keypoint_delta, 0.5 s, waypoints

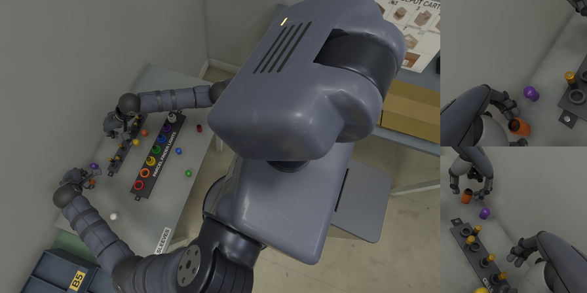R -394 831 351, 0 100 -1, -100 0 -7, 35, tips 15 22 124, 24 72 126, 6 72 125, -10 41 65, -22 39 60. L -522 881 169, 0 100 0, 70 0 -72, 35, tips 15 -21 124, 24 -72 125, 6 -72 125, -10 -40 66, -22 -39 59. Base. Camera 1777, 0 94 34, 100 0 0

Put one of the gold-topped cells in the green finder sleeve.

R497508504502500501493499501t500499500i500500500r500500500l501500500 L500500500498500503504500497t500500500i500500500m500500500r500500500l500500500
